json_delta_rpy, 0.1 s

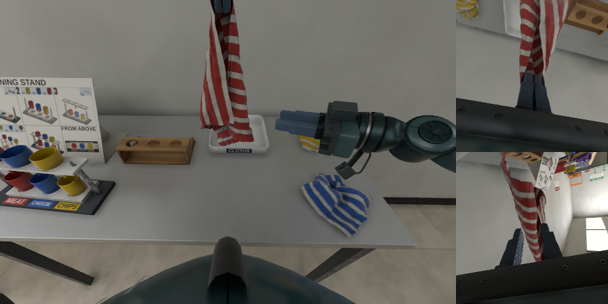R 414 -115 285, 44 89 -11, -90 44 0, 28. L 472 8 467, 64 0 -76, 0 100 0, 2. Base. Head 0 43. Camera 112 0 477, 73 0 -68, 0 -100 0

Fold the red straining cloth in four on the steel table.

{"right": {"position": {"x": -0.3, "y": 5.1, "z": 6.0}, "rotation": {"roll": 0.3, "pitch": -0.3, "yaw": -0.9}, "grip": 0.20}, "left": {"grip": 0.00}}
